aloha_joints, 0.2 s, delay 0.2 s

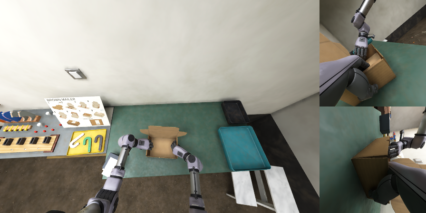R joints -16 -5 89 55 -47 -141, 373 -110 29, 72 4 -70, -5 100 1, 5, tips 12 40 123, 22 60 125, 5 61 125, -12 61 121, -31 61 109. L joints -6 0 84 51 -80 -96, 318 119 30, 2 -22 -97, -7 97 -22, 15, tips 15 -36 122, 22 -65 125, 5 -66 125, -12 -66 121, -32 -65 109. Torso joints 658. Base. Head 8 62. Camera 224 9 952, 47 7 -88, 14 -99 0
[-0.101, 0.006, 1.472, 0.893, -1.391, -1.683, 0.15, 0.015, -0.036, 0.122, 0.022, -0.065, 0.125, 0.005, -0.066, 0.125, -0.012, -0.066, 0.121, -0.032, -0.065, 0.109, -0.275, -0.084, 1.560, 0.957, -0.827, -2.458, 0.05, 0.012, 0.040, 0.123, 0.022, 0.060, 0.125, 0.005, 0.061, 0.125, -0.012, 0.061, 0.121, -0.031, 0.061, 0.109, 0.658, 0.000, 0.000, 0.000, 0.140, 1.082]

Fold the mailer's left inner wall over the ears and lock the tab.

[-0.096, 0.042, 1.447, 0.986, -1.385, -1.703, 0.00, 0.019, -0.062, 0.111, 0.021, -0.048, 0.119, 0.005, -0.056, 0.121, -0.012, -0.062, 0.120, -0.032, -0.060, 0.109, -0.276, -0.082, 1.555, 0.966, -0.824, -2.467, 0.00, 0.015, 0.054, 0.117, 0.022, 0.056, 0.123, 0.005, 0.058, 0.124, -0.012, 0.060, 0.121, -0.030, 0.061, 0.109, 0.658, 0.000, 0.000, 0.000, 0.141, 1.082]
